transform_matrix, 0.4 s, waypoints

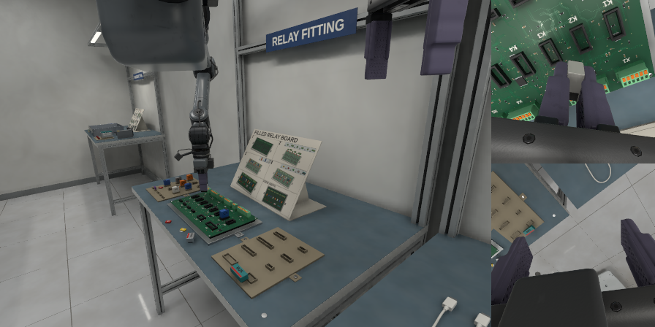R 329 -359 462, 0 0 -100, 0 -100 0, 94. L 37 313 76, 0 0 -100, 12 99 0, 14. Base. Camera 94 -671 443, 11 95 -28, 99 -13 -4
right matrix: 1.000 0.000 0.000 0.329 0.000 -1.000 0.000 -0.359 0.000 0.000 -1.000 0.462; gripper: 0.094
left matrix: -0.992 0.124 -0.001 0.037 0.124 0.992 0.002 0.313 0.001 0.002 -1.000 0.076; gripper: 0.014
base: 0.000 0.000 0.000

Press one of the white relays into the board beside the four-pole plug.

right matrix: 1.000 0.000 0.000 0.329 0.000 -1.000 0.000 -0.360 0.000 0.000 -1.000 0.462
left matrix: -0.902 -0.431 -0.001 0.050 -0.431 0.902 0.003 0.255 0.000 0.003 -1.000 0.057; gripper: 0.000
base: 0.000 0.000 -0.001
